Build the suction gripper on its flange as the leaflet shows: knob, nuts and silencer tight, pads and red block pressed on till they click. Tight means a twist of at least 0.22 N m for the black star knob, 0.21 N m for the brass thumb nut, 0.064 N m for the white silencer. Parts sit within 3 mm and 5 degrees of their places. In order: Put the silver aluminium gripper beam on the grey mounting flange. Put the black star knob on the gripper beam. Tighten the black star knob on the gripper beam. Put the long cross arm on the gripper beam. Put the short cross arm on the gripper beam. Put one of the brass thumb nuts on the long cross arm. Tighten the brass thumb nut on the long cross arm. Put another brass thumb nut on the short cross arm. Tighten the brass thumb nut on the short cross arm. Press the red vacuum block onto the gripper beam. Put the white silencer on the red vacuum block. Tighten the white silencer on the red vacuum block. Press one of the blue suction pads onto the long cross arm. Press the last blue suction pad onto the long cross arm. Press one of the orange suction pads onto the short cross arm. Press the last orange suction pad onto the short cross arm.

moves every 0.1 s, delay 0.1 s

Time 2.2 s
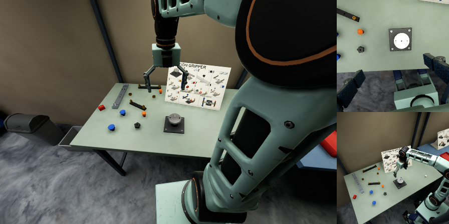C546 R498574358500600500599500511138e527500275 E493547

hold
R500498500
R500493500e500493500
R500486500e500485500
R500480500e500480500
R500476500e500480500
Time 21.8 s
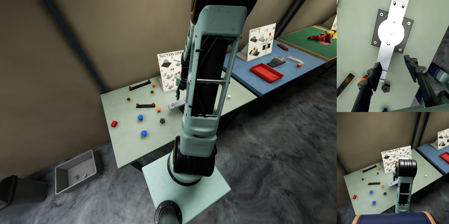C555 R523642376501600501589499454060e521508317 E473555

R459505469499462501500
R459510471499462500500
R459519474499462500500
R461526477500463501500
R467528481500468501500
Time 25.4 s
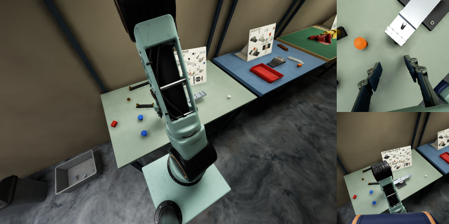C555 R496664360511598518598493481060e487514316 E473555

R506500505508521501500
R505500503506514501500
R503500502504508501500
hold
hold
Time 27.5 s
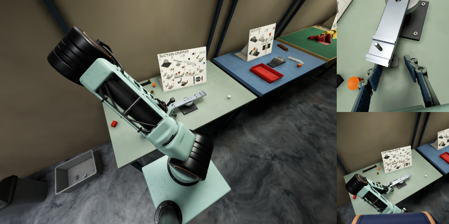C555 R504670370529584545584501446060e454534310 E473555

R502501503
R502501502
hold
hold
hold
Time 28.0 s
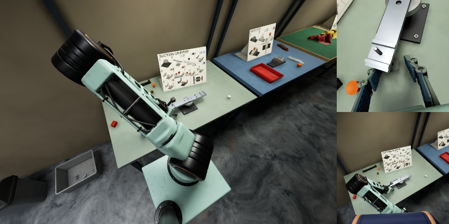C555 R505671371529584546584500446060e454535311 E473555

R499500500500500500460
R500500500500500500460
R500500500500500500460
R500500500500500500460
R500500500500500500460
R500500500500500500490
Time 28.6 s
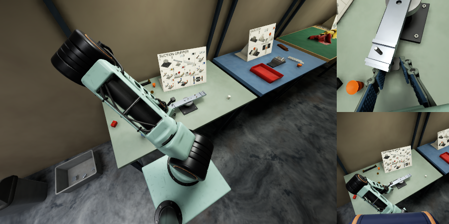C555 R505671371529584546584500446036e454535311 E473555

R500500500500500500490
R500500500500500500490
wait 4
R500498498499500500500
R500497495498499500500
R500496491496498499500
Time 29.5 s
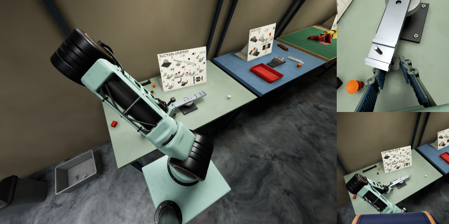C555 R505671370529584545584500446036e454535311 E473555

R500495486493498498500
R501492482491498498500
R503489480490497499500
R506484481490498500500
R509480484491500500500
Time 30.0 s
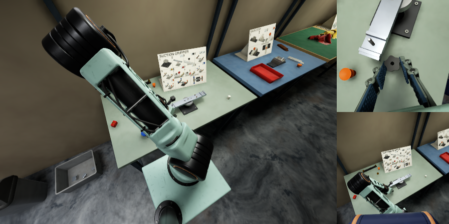C555 R506666362529589534587490451036e460526308 E473555

R512477492494501500500
R516474501497503499500
R521473510501505499500
R523473518504506499500
R524475525506506498500
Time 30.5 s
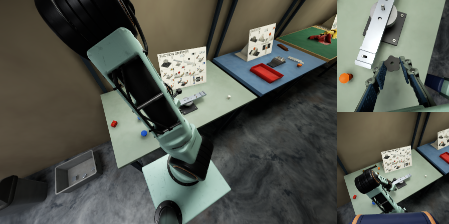C555 R515652361530591527584487447036e474514302 E473555

R525478529507507497500
R525483533508507498500
R525487534508507498500
R522493533508507499500
R518498531507507500500
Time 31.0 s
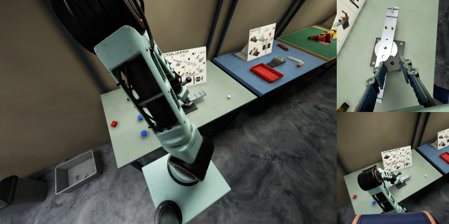C555 R529642378537587534576493435036e476513305 E473555

R514502526506506501500
R510504521505504501500
R505504513503503501500
R503503507
R501501503
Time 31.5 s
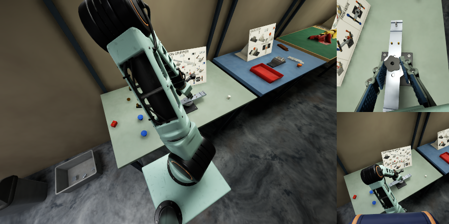C555 R535643390539584537570499428036e477518315 E473555

R500500501501500500500
R500500500
hold
hold
R500501499
hold
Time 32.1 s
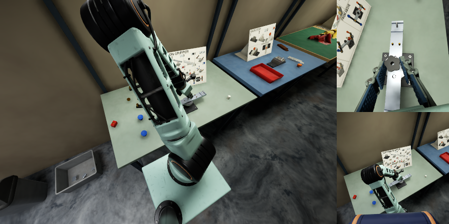C555 R535644390539584538570500428036e477518315 E473555

R500503500
R499504500
R500505500
R500505500
R500505500
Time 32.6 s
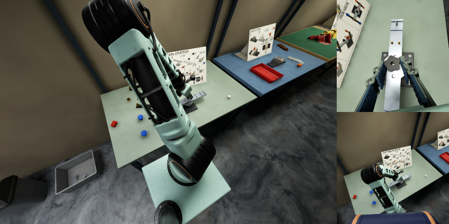C555 R535646390539584538570500428036e477519317 E473555

R500505500
R500505500
R500504500
R500503500
R500502500
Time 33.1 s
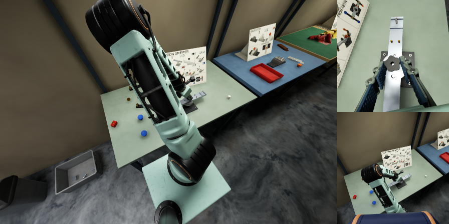C555 R535648390539584538570500428036e476521319 E473555

hold
hold
R500502499500500500524
hold
hold
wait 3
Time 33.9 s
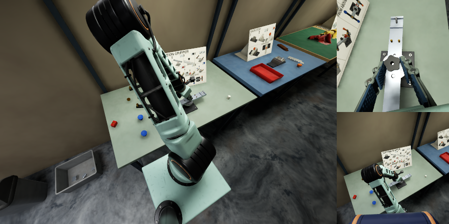C555 R535649390539584538570500428042e476521319 E473555

hold
hold
R500500501499500501500
R500500501497500503500
R501500501495500506500
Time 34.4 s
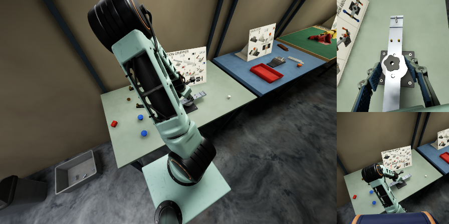C555 R535649390538585537570500428060e477521319 E473555

R501500501492500509500
R502499501488495509500e555484508
R502498502485487508500
R502497502483476507500
R501498502482462505500
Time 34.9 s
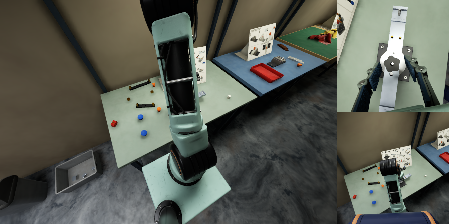C555 R536648391523595521579495439060e500514323 E473555

R501498502482453505500
R501499501484450506500
R501500501487448507500
R501500501491447505500
R501500500495447503500
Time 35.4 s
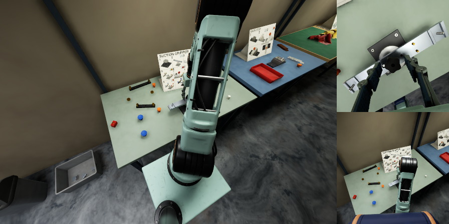C555 R537648391505600504598495517060e526515327 E473555

R500500500498447502500
R500500500499447501500
R500501500500447500500
R500501500500448500500
R500500500500447500500
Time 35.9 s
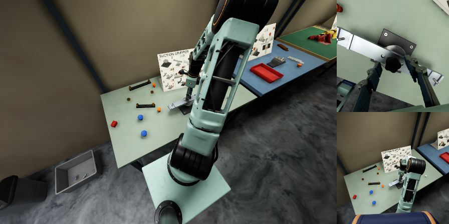C555 R537648391501600500528500596060e537518327 E473555

R500500500500447500500
R500500500500449500500
R500500500500454501500
R500500500500467501500
R500501500500480500500
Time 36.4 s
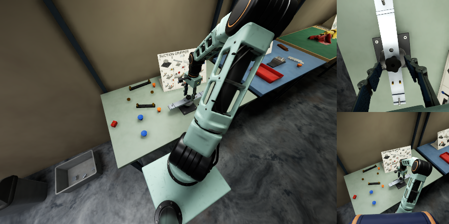C555 R537648391501600500439501580060e546520326 E473555

hold
R500500500500498500500
hold
hold
R500500500500501500490
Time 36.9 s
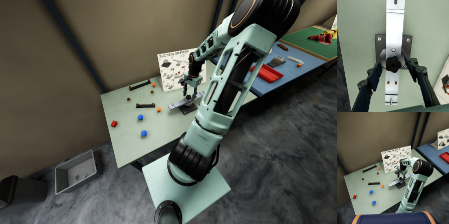C555 R537648391501600500430501571060e548521326 E473555

hold
hold
hold
R500500500500500500460
R500500500500500500460
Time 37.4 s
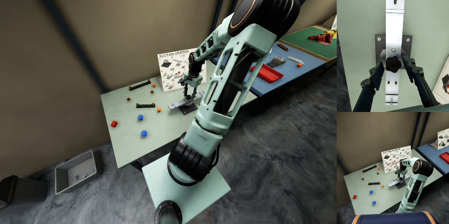C555 R537648391501600500430501572048e548520326 E473555

R500500500500500500460
R500500499500500500490
R500500499500500500490
R500500499500500500490
R500500499500504500500
